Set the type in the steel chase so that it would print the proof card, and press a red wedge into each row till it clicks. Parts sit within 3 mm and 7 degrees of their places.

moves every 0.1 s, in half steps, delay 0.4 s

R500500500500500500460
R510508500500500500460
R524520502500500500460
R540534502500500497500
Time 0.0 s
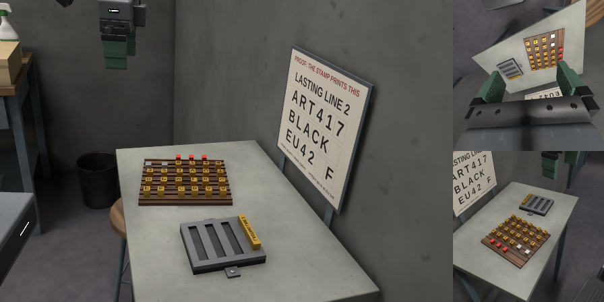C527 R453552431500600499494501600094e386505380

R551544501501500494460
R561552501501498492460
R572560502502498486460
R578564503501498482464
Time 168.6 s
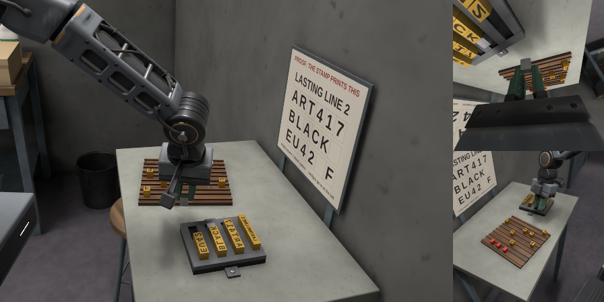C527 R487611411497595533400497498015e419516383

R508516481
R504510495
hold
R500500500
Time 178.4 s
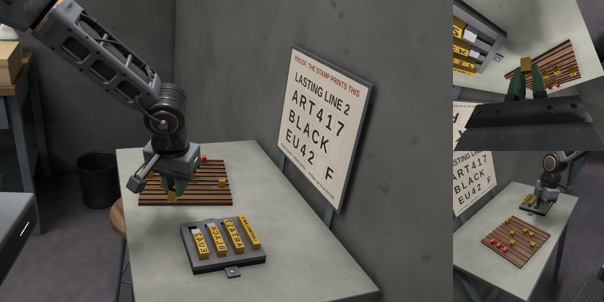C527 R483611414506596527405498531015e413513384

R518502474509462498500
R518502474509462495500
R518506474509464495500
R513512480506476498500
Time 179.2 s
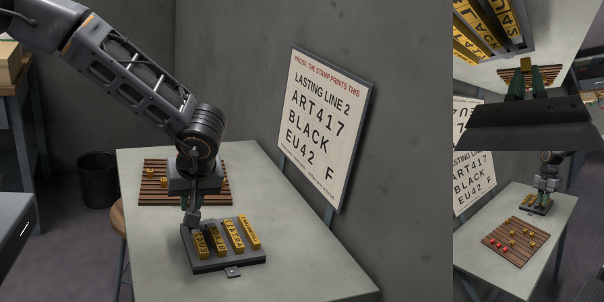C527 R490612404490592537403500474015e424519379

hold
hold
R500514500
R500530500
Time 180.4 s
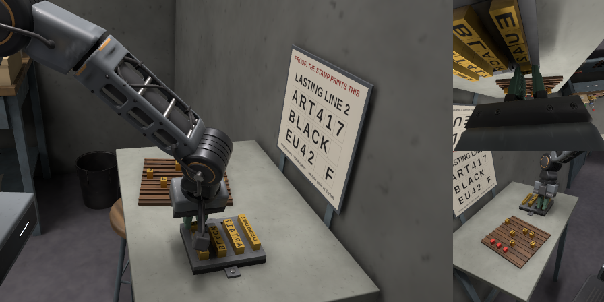C527 R491620402488592537405500470015e429524378

R502504499500500500508
hold
hold
hold
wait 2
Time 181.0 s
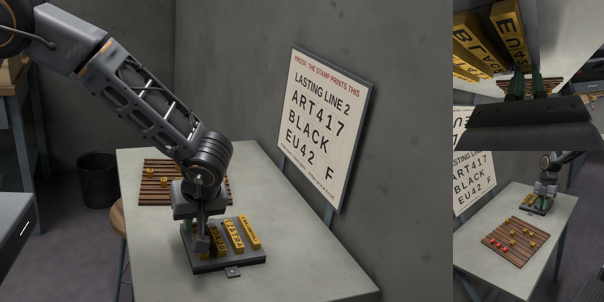C527 R492621401489592538405500470015e430524378

hold
R498480504
R499462511498502501500
R502462529496516501500
R505476546492530503500
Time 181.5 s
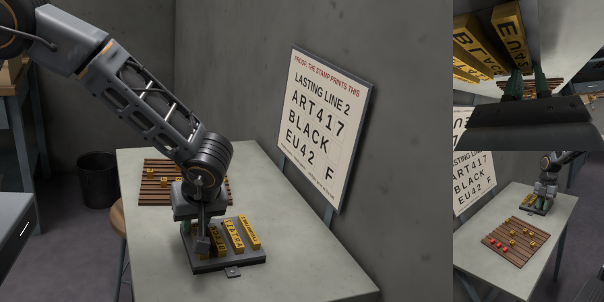C527 R492622401489592538405500470023e430524378

R505488556490538503500
R507494558490540503500
R507498558491538502500
R507500558493538500500
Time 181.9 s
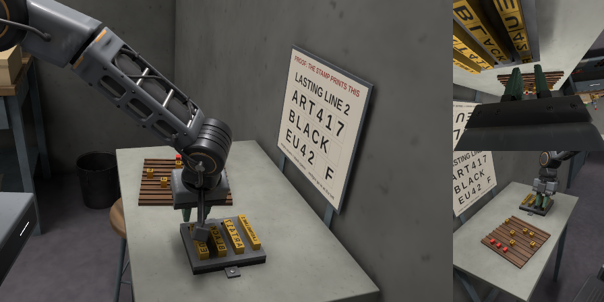C527 R492616404490593537403500475023e427522379

R505500556494540499500
R507500555494540499500
R507500555494540499500
R504500555497540500500
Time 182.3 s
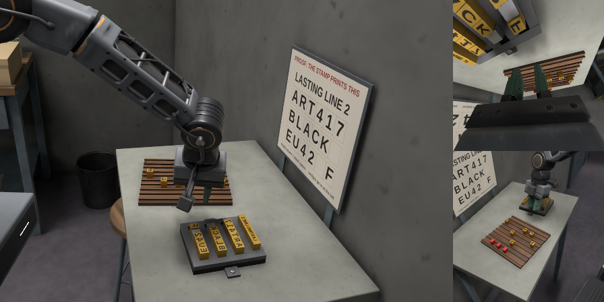C527 R493614416498595531400497503023e425521385

R504500555497540500500
R506498554498540497500
R506498554498540497500
R505498552500540497500
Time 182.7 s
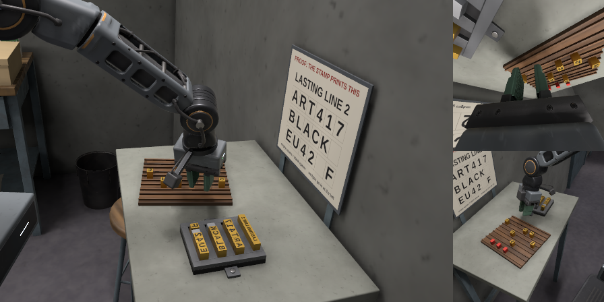C527 R495614428507596526405498532023e424521391

R505500552500540497500
R505500552501540494500
R505498552501540494500
R503498550504540495500
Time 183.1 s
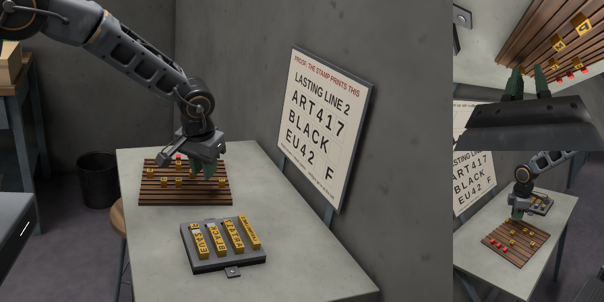C527 R496614438514597521416500555023e423523397

R503498550504540495500
R502498552505540494500
R502498552505540494500
R502500549507540492500
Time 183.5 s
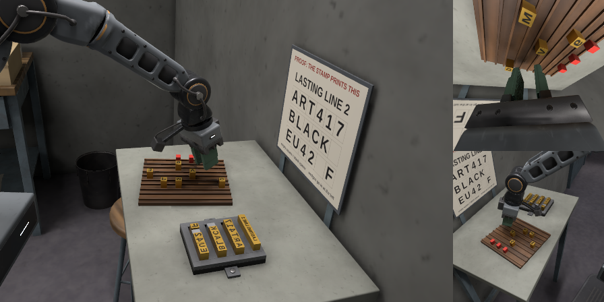C527 R497614451524596515438503579023e423525403

R502502549507540492500
R501506547507536492500
R500510536505522494500
R499514521
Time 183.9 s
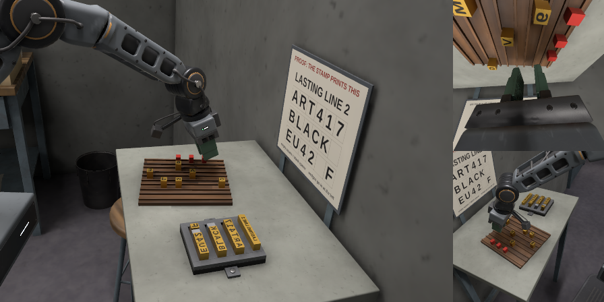C527 R498614460531595510461503592023e422529410

R499510508
R501504502500500500500
hold
hold
